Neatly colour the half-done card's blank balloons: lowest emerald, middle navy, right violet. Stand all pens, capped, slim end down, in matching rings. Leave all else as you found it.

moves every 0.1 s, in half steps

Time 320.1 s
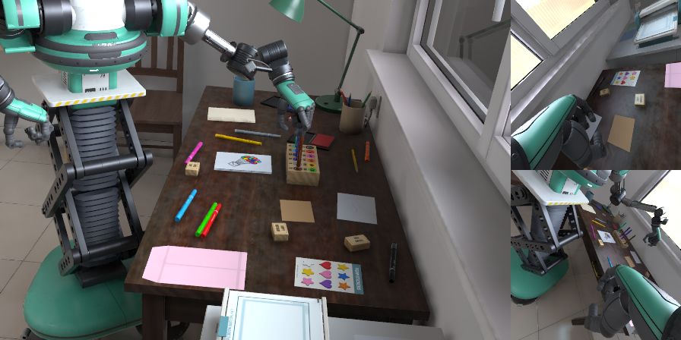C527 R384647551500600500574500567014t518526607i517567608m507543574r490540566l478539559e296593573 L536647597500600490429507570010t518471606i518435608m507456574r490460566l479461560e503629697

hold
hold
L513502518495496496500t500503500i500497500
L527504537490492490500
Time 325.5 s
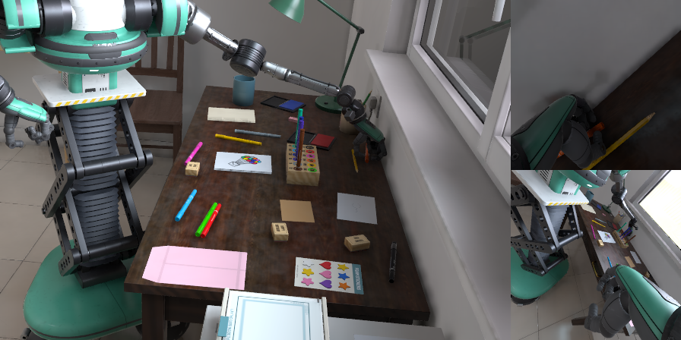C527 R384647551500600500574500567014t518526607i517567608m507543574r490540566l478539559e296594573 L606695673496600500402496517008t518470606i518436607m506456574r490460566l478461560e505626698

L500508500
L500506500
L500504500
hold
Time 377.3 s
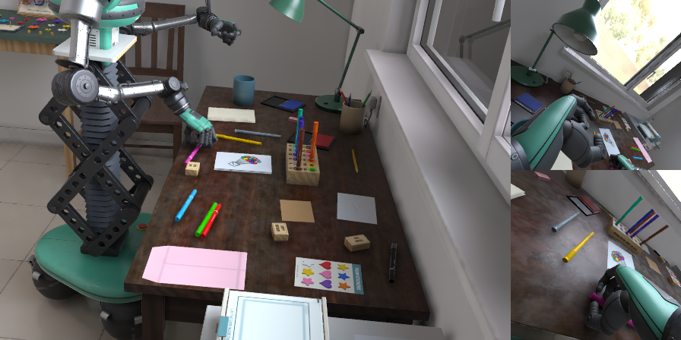C527 R471697677501600500598499480008t517531607i518563608m506544574r490540566l479539559e392632618 L483628771495517402400500505014t517474607i518433608m506456574r490460566l478461559e383634794

Ri501495500
Ri501495500
R500500500t501501500i501495500
Rt500502500i500495500
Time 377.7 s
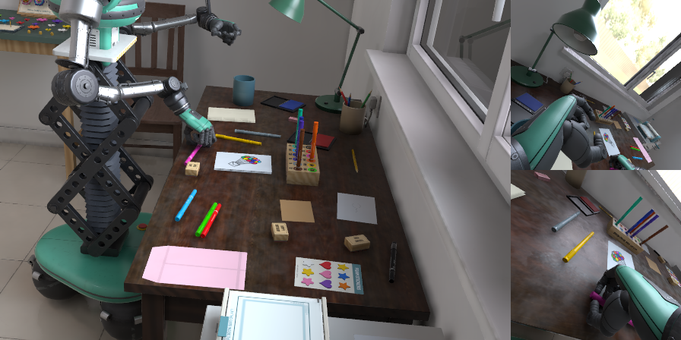C527 R471697677501600500598499480004t517532607i519559608m506544574r490540566l479539559e392632617 L483628771495517402400500505014t517474607i518433608m506456574r490460566l478461559e383634794

Rt500504500i500497500
Rt500499499i500500499
Rm500500499r500501499l500500499
hold
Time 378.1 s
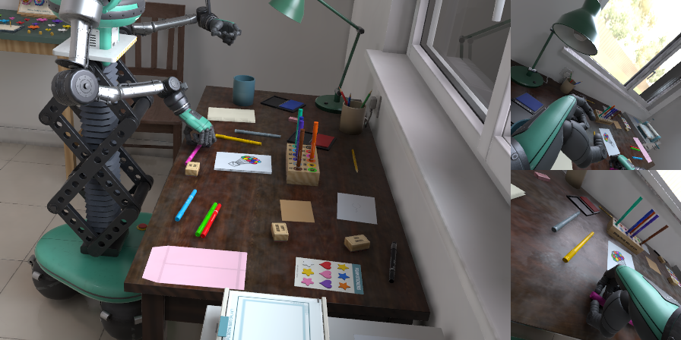C527 R471697677501600500598499480004t517532606i519558607m506544574r490540565l479539559e392632618 L483628771495517402400500505014t517474607i518433608m506456574r490460566l478461559e383634794

Rt500501500i500499500
Rt500501500m500500499r500500499
hold
hold
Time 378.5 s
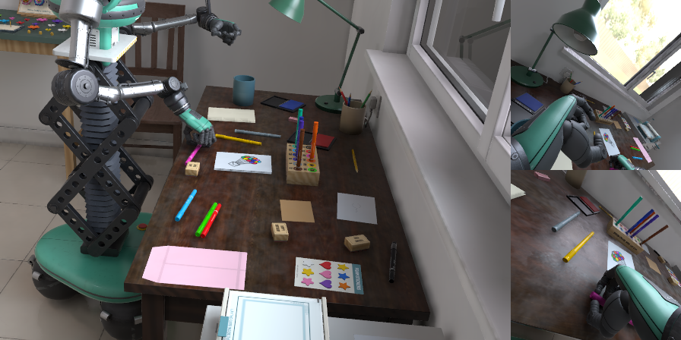C527 R471697677501600500598499480004t517532606i519558608m506544573r490540565l478539558e392632618 L483628771495517402400500505014t517474607i518433608m506456574r490460566l478461559e383634794

hold
R499478498497500502500
R499456496491500504500
R499434488486500505500
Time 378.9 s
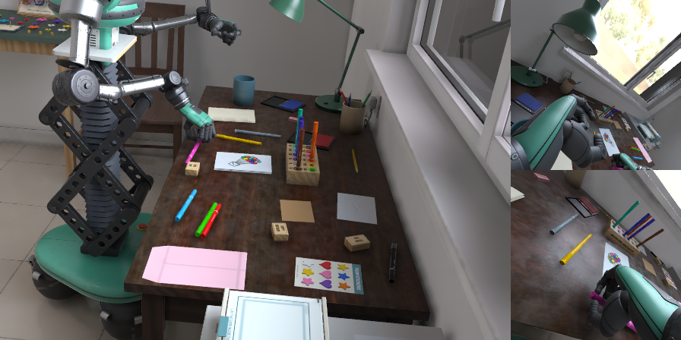C527 R471692676499600496598500480004t517532606i518558608m506544572r490540565l478539558e393632617 L483628771495517402400500505014t517474607i518433608m506456574r490460566l478461559e383634794

R496424481482500506500
R493418473481500504500
R493420466481500504500e515486480
R492424461482500506500e518484477
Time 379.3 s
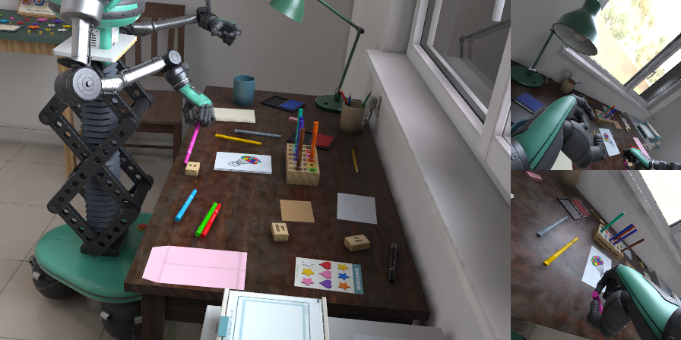C527 R470675670497598483598500480004t517532606i518558608m506544572r490540564l478539558e395630615 L483628771495517402400500505014t517474607i518433608m506456574r490460566l478461559e383634794

R493426463482500506500
R495422479482500506500
R497420492481500504500
R500430500483500504500
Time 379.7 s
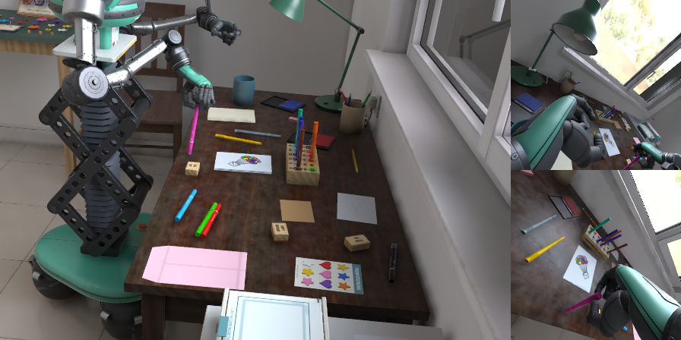C527 R469659665494595471598500480004t517532606i518558608m506544572r490540564l478539558e400629614 L483628771495517402400500505014t517474607i518433608m506456574r490460566l478461559e383634794

R501448502488500504500
R501472502
hold
hold
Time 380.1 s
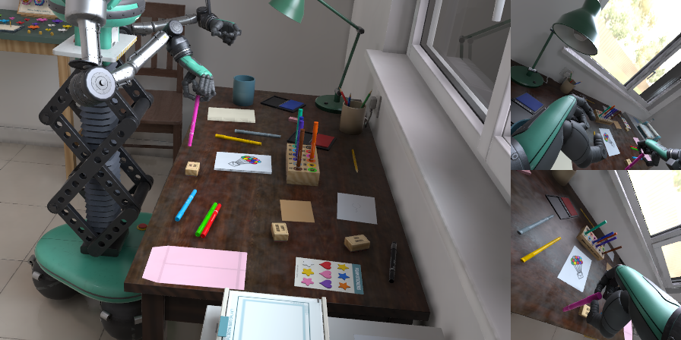C527 R469654665493594467598501480004t517532606i518558608m506544572r490540564l478539558e404631616 L483628771495517402400500505014t517474607i518433608m506456574r490460566l478461559e383634794

hold
hold
hold
hold
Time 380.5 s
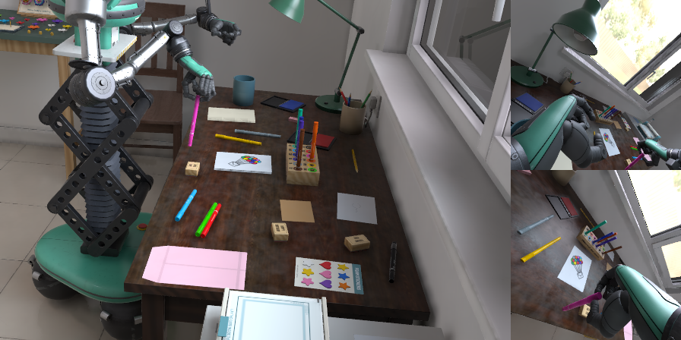C527 R469654665493594467598501480004t517532606i518558608m506544572r490540564l478539558e404631616 L483628771495517402400500505014t517474607i518433608m506456574r490460566l478461559e383634794

hold
R500484500t500501500i500498499
R502468496499500498500t501504498i501495497m500500499r500500499l501501499
R509452479498504497500t501507497i502492496m500500497r500500497l501501497
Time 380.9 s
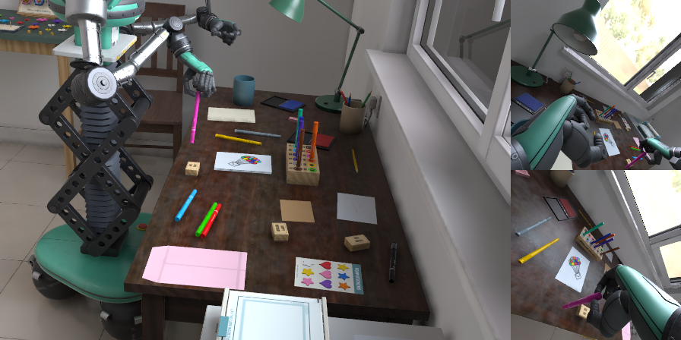C527 R469650665493594467598500480002t518533606i519557607m506544572r490540564l479539558e405631617 L483628771495517402400500505014t517474607i518433608m506456574r490460566l478461559e383634794

R517444456497506495500t501509496i502491495m500500497
R533436437497510492500m500500497r500500497e521478470
R548434429499510491500t501509496i501491495m500500497r500500497l500500498
R560434430499512491500m500500497l500500498
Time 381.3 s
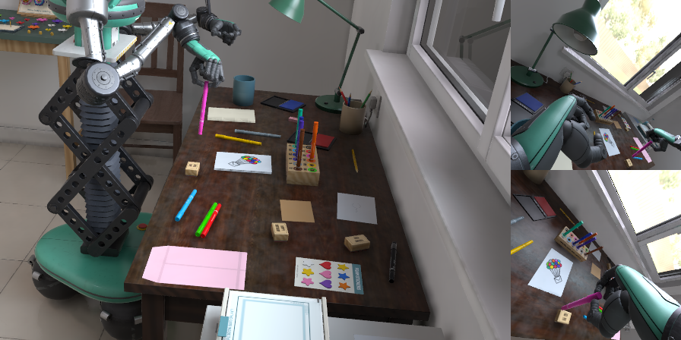C527 R477638652496594466596494473002t518534606i519557607m506544568r490540560l479540555e409627612 L483628771495517402400500505014t517474607i518433608m506456574r490460566l478461559e383634794

R568436434500510493500m500500497r500501497l500501498
R577442440500510493500
R585446444501510492500m500500497r500501497l500501498
R592452449504512492500
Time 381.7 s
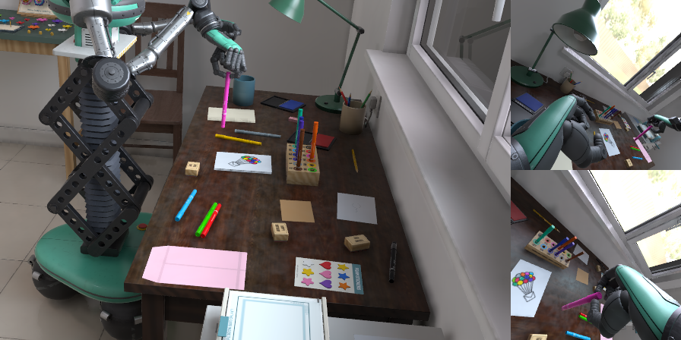C527 R492627642498594467594491467002t518534606i519557608m506544565r490541558l478541553e417623611 L483628771495517402400500505014t517474607i518433608m506456574r490460566l478461559e383634794

R596456456505510494500
R601462462505510494500m500501499r500501499l500501499
R607464470507508493500e566472520
R611470480507508493500e567468526
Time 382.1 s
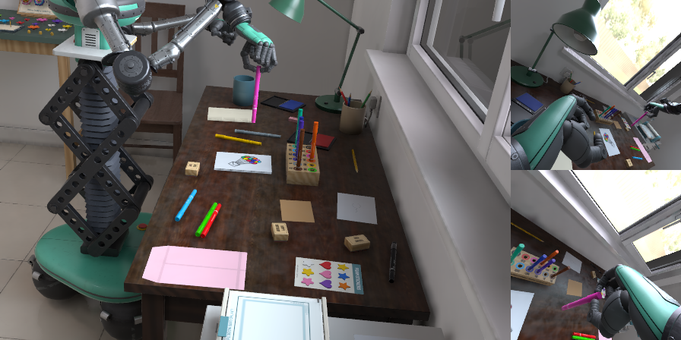C527 R515618633499596472591489459002t518534606i519557608m506545563r490542556l478542551e430619615 L483628771495518402400500505014t517474607i518433608m506456574r490460566l478461559e383634794

R612476489510508493500e569468534
R612484501513506493500e570468543
R611490514513506493500
R610498530513504493500
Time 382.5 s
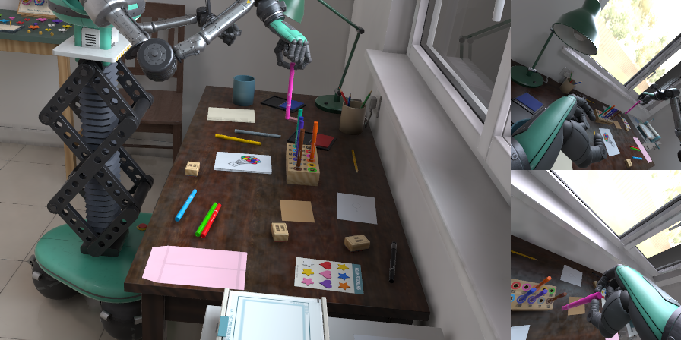C527 R538615635501598480588490454002t518534606i519557608m506545563r490542556l478542551e445612624 L483628771495517402400500505014t517474607i518433608m506456574r490460566l478461559e383634794

R603504544515502494500
R590508556515500494500
R570512560514500495500
R550512556509500496500
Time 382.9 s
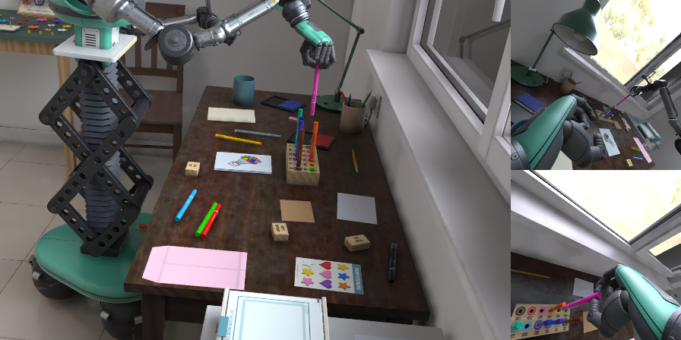C527 R554617646502600491588493453002t518534606i519557608m506545563r490542556l478542551e456604636 L483628771495517402400500505014t517474607i518433608m506456574r490460566l478461559e383634794

R531512544507500495500
R516508526503500498500
hold
hold
hold
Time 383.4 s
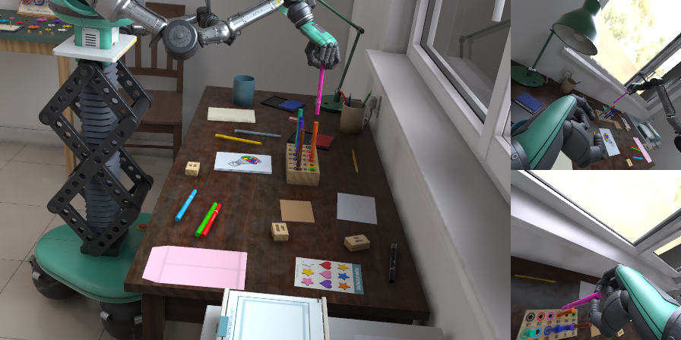C527 R557618651503600493588494452002t518534606i519557608m506545563r490542556l478542551e458602641 L483628771495517402400500505014t517474607i518433608m506456574r490460566l478461559e383634794

R501522504497500500500
R500546510496500501500
R499568513494500502500
R501574512493500500500
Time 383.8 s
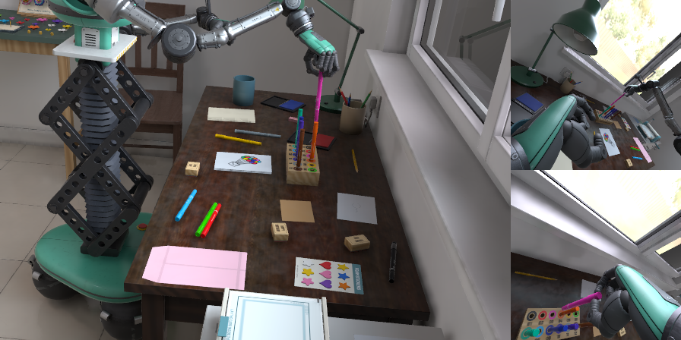C527 R557626652503599490588493453002t518534606i519557608m506545563r490542556l478542551e457605642 L483628771495517402400500505014t517474607i518433608m506456574r490460566l478461559e383634794

R500582507493500500500
R499580506
R500572503497500500500
R500560503
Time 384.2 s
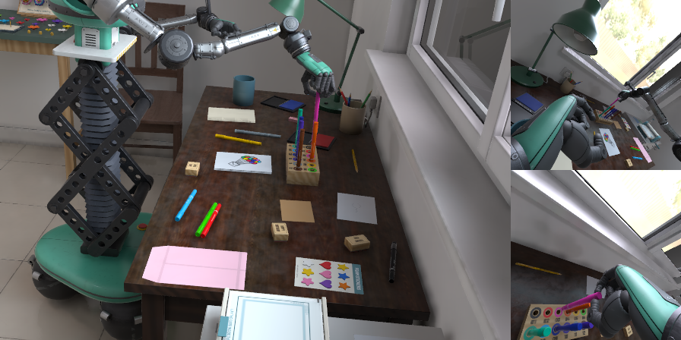C527 R557642653503599487588491453002t518534606i519557608m506545563r490542556l478542551e454609644 L483628771495517402400500505014t517474607i518433608m506456574r490460566l478461559e383634794

R500546500498500501500
R500532500
R500516500
hold
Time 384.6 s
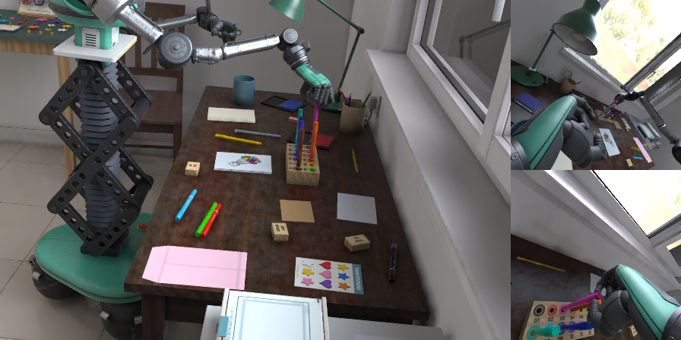C527 R557649653502599486588491453002t518534606i519557608m506545563r490542556l478542551e453611645 L483628771495517402400500505014t517474607i518433608m506456574r490460566l478461559e383634794

R499500498
hold
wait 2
R499500498
R498502494
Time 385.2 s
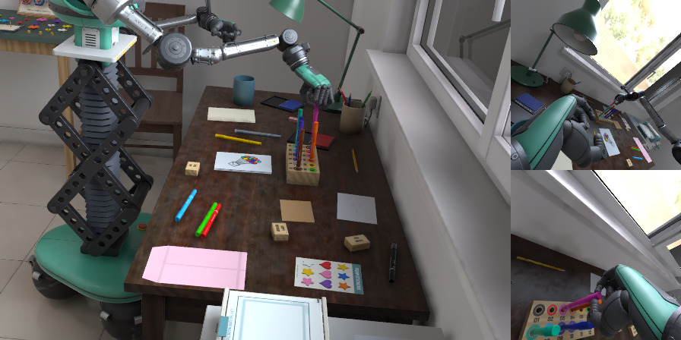C527 R557650653502599486588491453002t518534606i519557608m506545563r490542556l478542551e453611644 L483628771495517402400500505014t517474607i518433608m506456574r490460566l478461559e383634794

R497506492
R496506491
R497506492
R499508496
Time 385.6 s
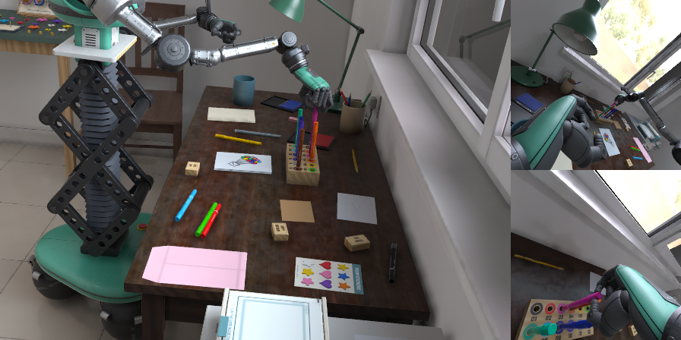C527 R557651651502599486588491453002t518534606i519557608m506545563r490542556l478542551e452612643 L483628771495517402400500505014t517474607i518433608m506456574r490460566l478461559e383634794

R500510500
R498512501
R498512501
R500498500
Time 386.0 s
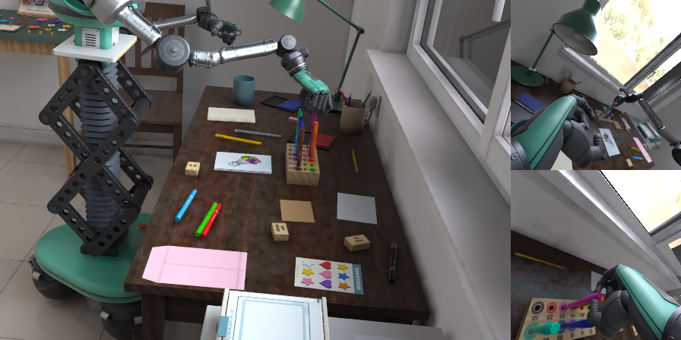C527 R557653651502599486588491453002t518534606i519557608m506545563r490542556l478542551e452612644 L483628771495517402400500505014t517474607i518433608m506456574r490460566l478461559e383634794

hold
R502490499
hold
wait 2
R500488500
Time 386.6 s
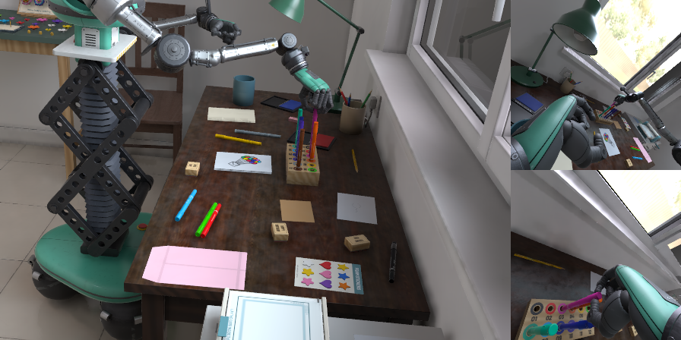C527 R557652651502599486588491453002t518534606i519557608m506545563r490542556l478542551e452612644 L483628771495517402400500505014t517474607i518433608m506456574r490460566l478461559e383634794

R498478501
R498480501
hold
hold
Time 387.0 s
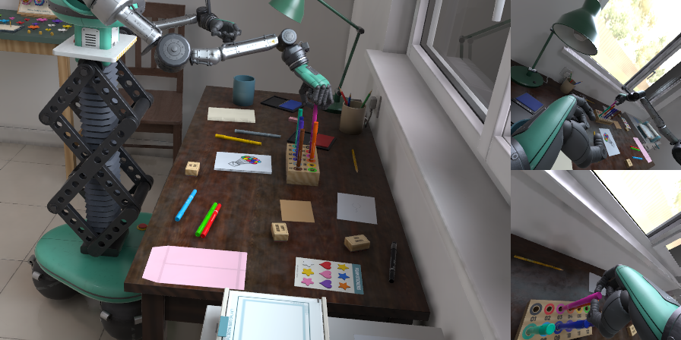C527 R557649651502599486588491453002t518534606i519557608m506545563r490542556l478542551e452612643 L483628771495517402400500505014t517474607i518433608m506456574r490460566l478461559e383634794

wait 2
R500500500
R500504500
R500506500
R501508502
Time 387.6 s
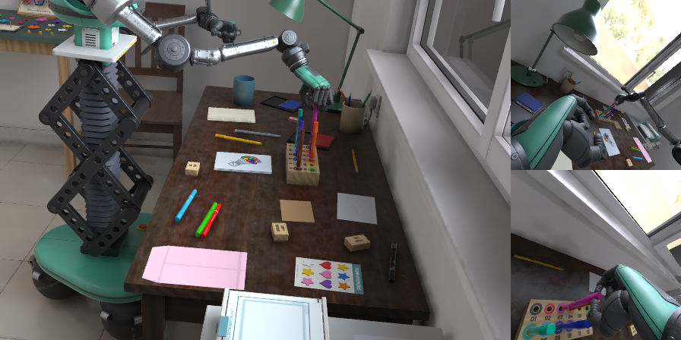C527 R557650651502599486588491453002t518534606i519557608m506545563r490542556l478542551e452612643 L483628771495517402400500505014t517474607i518433608m506456574r490460566l478461559e383634794

R501508502
R500510500
R500512500
R500512500
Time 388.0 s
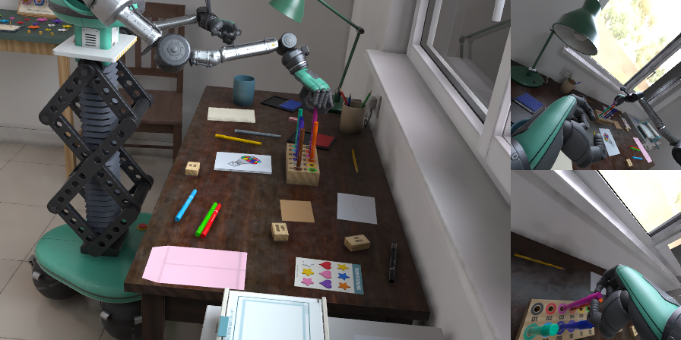C527 R557652651502599486588491453002t518534606i519557608m506545563r490542556l478542551e452612644 L483628771495517402400500505014t517474607i518433608m506456574r490460566l478461559e383634794

R500512500
R499512498
R500512500
R500512500
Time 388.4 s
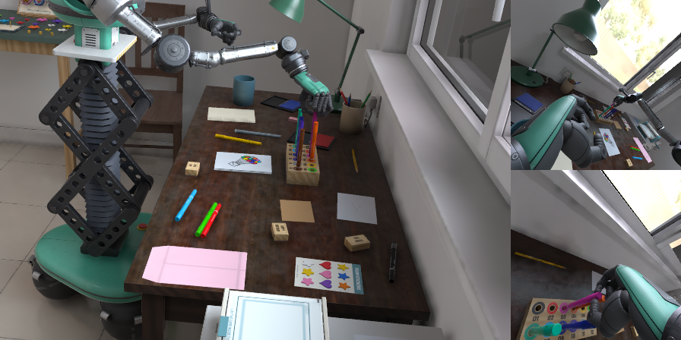C527 R557655651502599486588491453002t518534606i519557608m506545563r490542556l478542551e452612644 L483628771495517402400500505014t517474607i518433608m506456574r490460566l478461559e383634794

R500512500
R499512498
R500510500
R500510500
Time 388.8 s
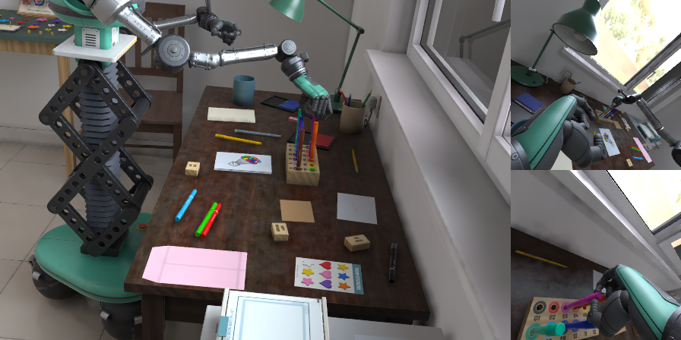C527 R557657651502599486588491453002t518534606i519557608m506545563r490542556l478542551e452613645 L483628771495517402400500505014t517474607i518433608m506456574r490460566l478461559e383634794

R500510500
R500512500
R500510500
R500508500
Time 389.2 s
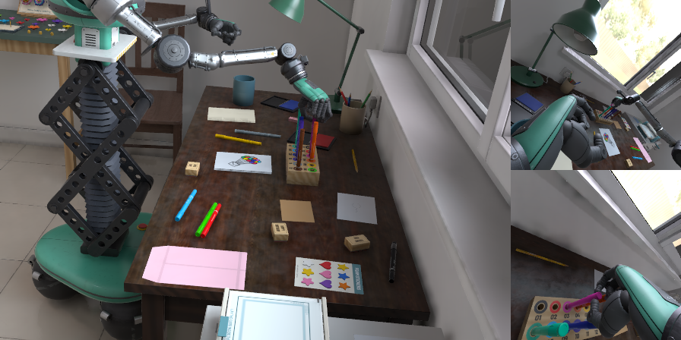C527 R557659651502599486588491453002t518534606i519557608m506545563r490542556l478542551e452613645 L483628771495517402400500505014t517474607i518433608m506456574r490460566l478461559e383634794

hold
R498502501
hold
hold
hold
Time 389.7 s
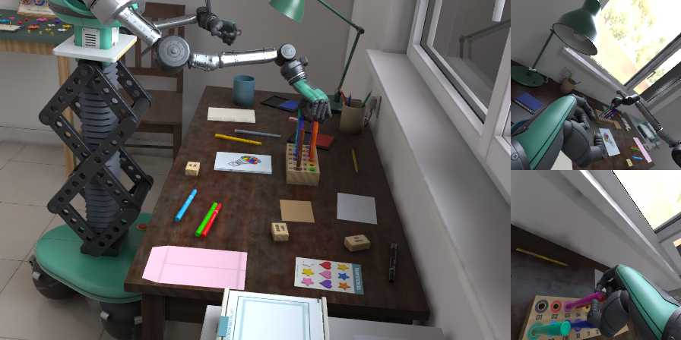C527 R557660651502599486588491453002t518534606i519557608m506545563r490542556l478542551e452613645 L483628771495517402400500505014t517474607i518433608m506456574r490460566l478461559e383634794

Rt500504498i500495497
Rt500500501i500499500
Rt500499500i500501500
Rt500498500i500502500
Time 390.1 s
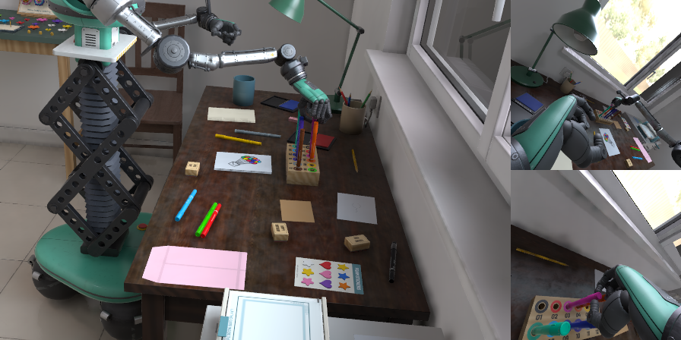C527 R557660651502599486588491453003t518533607i519558608m506545563r490542556l478542551e452613645 L483628771495517402400500505014t517474607i518433608m506456574r490460566l478461559e383634794

Rt500497500i500502500
Rt500497500i500503499
Rt500496500i500505500m500499504r500500503l501498502
Rt500499500i499505500m500499507r500499504l500499503
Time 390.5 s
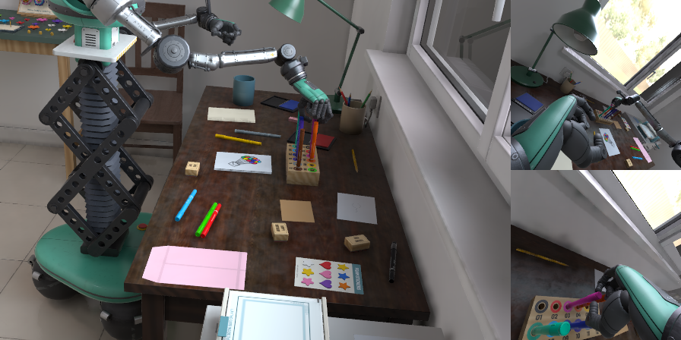C527 R557660651502599486588491453009t518529607i519562608m506544565r490542558l478541552e452613645 L483628771495517402400500505014t517474607i518433608m506456574r490460566l478461559e383634794

Rm500498508r500497505l501498505
Rm500500506r500499506l500499503
Rm500500504
Rm500501503r500501503l500500502
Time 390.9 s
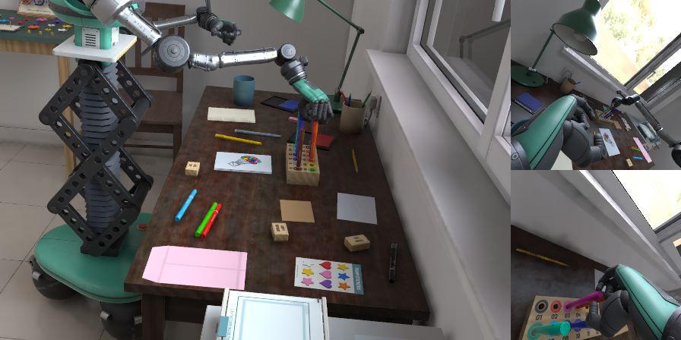C527 R557660651502599486588491453010t518529607i518565608m506543573r490541564l478540556e452613645 L483628771495517402400500505014t517474607i518433608m506456574r490460566l478461559e383634794

Rr500500502
hold
Rl500500502
R500488500r500500501
R500470500
R499454498
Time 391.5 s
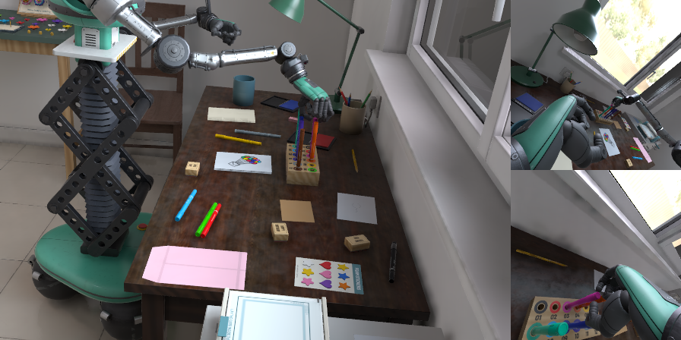C527 R557658652502599486588491453010t518529607i518565608m506544574r490540566l478540559e452613645 L483628771495517402400500505014t517474607i518433608m506456574r490460566l478461559e383634794

R499452498l501499501
R497454500500492503500
R493460505500478507500
R485470510501466512500t499497500i499503500
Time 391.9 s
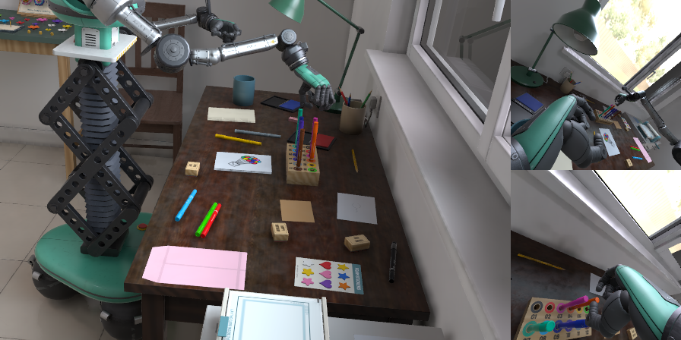C527 R556648652501599486591493459010t518529607i518565608m506544574r490540566l479539560e452612642 L483628771495517402400500505014t517474607i518433608m506456574r490460566l478461559e383634794

R477478519499462513500
R464488526499460513500i500502500
R456494531498460511500
R450502536500460510500
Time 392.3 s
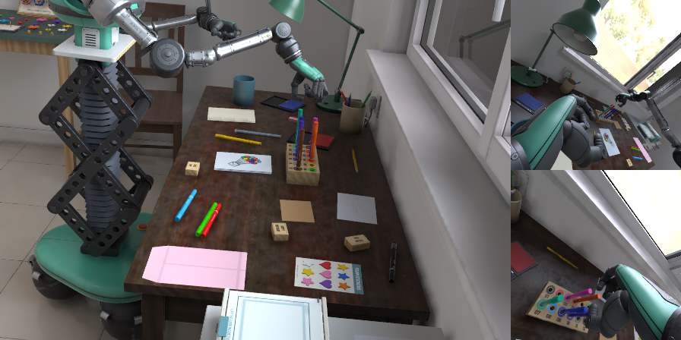C527 R550645656497599485599501485014t517527607i517568608m506544574r490540566l479539560e448615638 L483628771495517402400500505014t517474607i518433608m506456574r490460566l478461559e383634794

R444508542500462510500e471522474
R438514547500460510500
R432520549500460510500
R428526551501460509500
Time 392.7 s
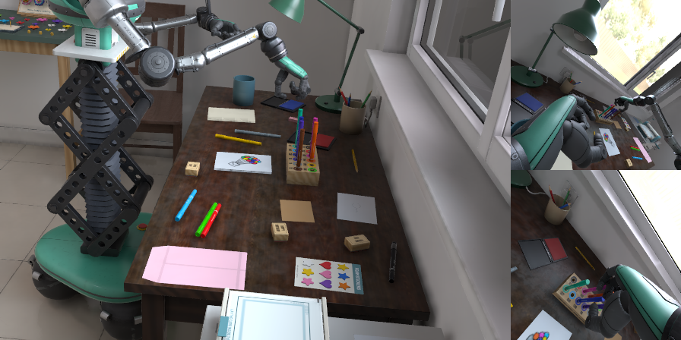C527 R537648665496598483599507513014t517527607i517568608m506544574r490540566l479539560e442620633 L483628771495517402400500505014t517474607i518433608m506456574r490460566l478461559e383634794

R425530553503460508500
R425534553503460508500
R424536555503460508500
R424540555503460508500
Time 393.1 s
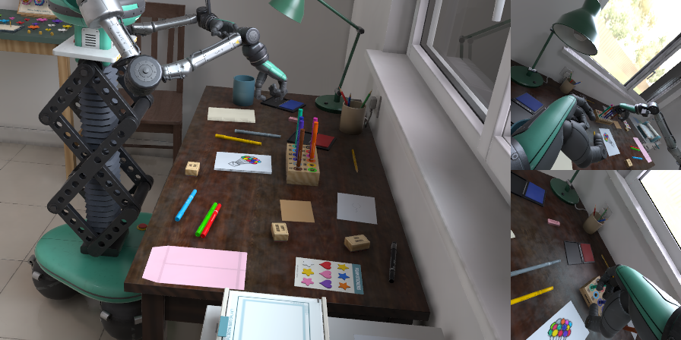C527 R524653675496598483592511537014t517527607i517568608m506544574r490540566l479539560e433625629 L483628771495517402400500505014t517474607i518433608m506456574r490460566l478461559e383634794

R424542555505460507500
R427546552505460504500
R428546551505460504500
R432548549508460504500
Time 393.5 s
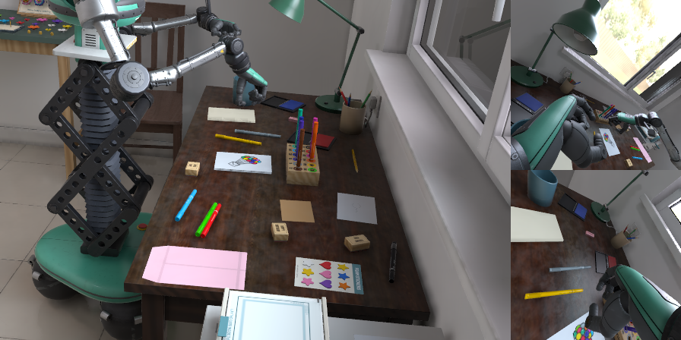C527 R506663687498599484575512565014t517527607i517568608m506544574r490540566l479539560e425629627 L483628771495517402400500505014t517474607i518433608m506456574r490460566l478461559e383634794

R437548545508460504500
R442550539510462503500
R447550536510462503500
R457550529511462502500
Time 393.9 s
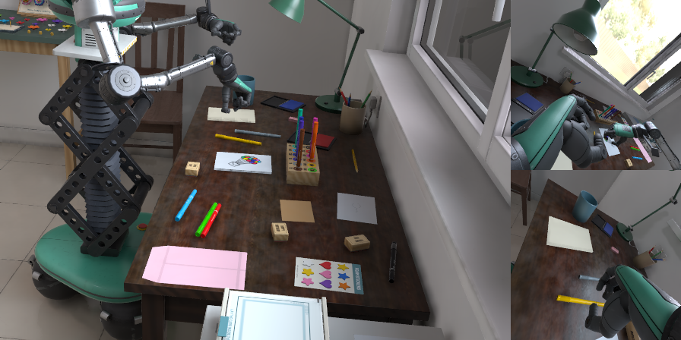C527 R494673695499599490554509583014t517527607i517568608m506544574r490540566l479539560e419631625 L483628771495517402400500505014t517474607i518433608m506456574r490460566l478461559e383634794

R463548524511460502500
R474544516513464501500
R485540510513468501500
R493536505510478500500
